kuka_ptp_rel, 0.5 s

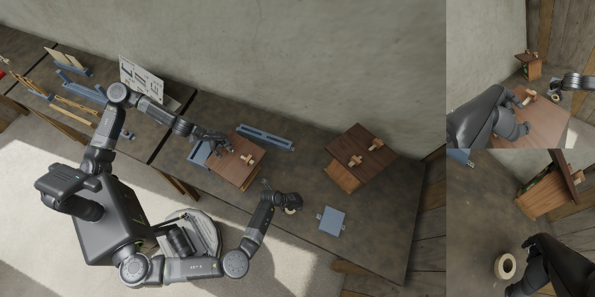R joints 73 32 -87 61 41 -61 49, 652 -307 62, -4 -26 -97, 98 -17 0, 59, tips 15 -4 124, 15 97 125, 7 44 74, -10 40 67, -21 39 60. L joints 114 37 -111 108 73 -35 87, 505 12 307, -1 -54 -84, -99 15 -8, 17, tips 15 -24 124, 15 -69 126, 6 -43 74, -10 -40 66, -21 -39 60. Torso joints 385. Base. Camera 352 -436 1251, 15 44 -89, 83 -54 -13

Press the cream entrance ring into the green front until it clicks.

R: PTP_REL {A1 0.01, A2 0.02, A3 0.00, A4 0.05, A5 -0.01, A6 -0.03, A7 0.02}
R: GRIP(59.6)
L: PTP_REL {A1 0.31, A2 -5.43, A3 0.98, A4 -3.24, A5 7.66, A6 -9.15, A7 14.07}
L: GRIP(17.4)
